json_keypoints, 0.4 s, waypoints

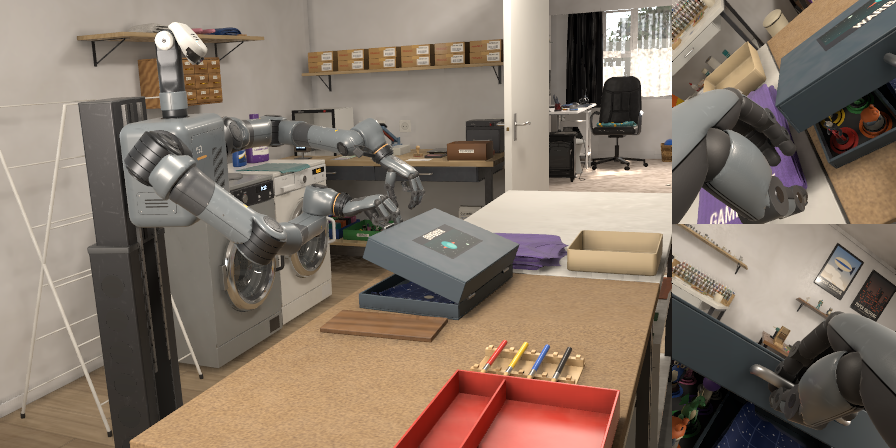R 560 111 151, 66 -7 -75, 72 -25 65, 0, tips 17 44 122, 24 54 124, 6 49 123, -14 42 56. L 561 294 183, 0 1 -100, -98 19 0, 31, tips 17 -23 123, 26 -70 125, 6 -70 124, -13 -41 67. Base. Camera 809 -1772 546, -21 96 -19, 98 20 -5
{"right": {"points": [481.1, 119.4, 241.5, 552.9, 113.9, 144.9, 567.2, 108.9, 157.9], "thumb": [17.1, 43.8, 122.2], "index": [24.2, 54.3, 123.5], "middle": [5.6, 49.1, 123.1], "ring": [-13.5, 42.5, 56.2]}, "left": {"points": [560.5, 292.4, 303.5, 535.9, 298.8, 183.5, 585.5, 289.0, 183.5], "thumb": [17.3, -23.2, 123.2], "index": [25.6, -70.2, 124.7], "middle": [5.6, -70.4, 124.3], "ring": [-13.1, -40.6, 66.6]}, "base": [0.0, 0.0, 0.000]}

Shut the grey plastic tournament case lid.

{"right": {"points": [459.7, 128.4, 185.9, 532.7, 120.2, 90.5, 546.9, 115.3, 103.9], "thumb": [19.1, 56.1, 116.4], "index": [23.5, 47.7, 120.9], "middle": [5.6, 43.1, 120.1], "ring": [-13.4, 42.1, 56.3]}, "left": {"points": [560.2, 292.6, 303.6, 535.7, 298.9, 183.6, 585.5, 289.1, 183.6], "thumb": [17.0, -22.8, 123.6], "index": [26.1, -70.9, 124.4], "middle": [5.6, -70.3, 124.3], "ring": [-13.3, -40.7, 67.0]}}
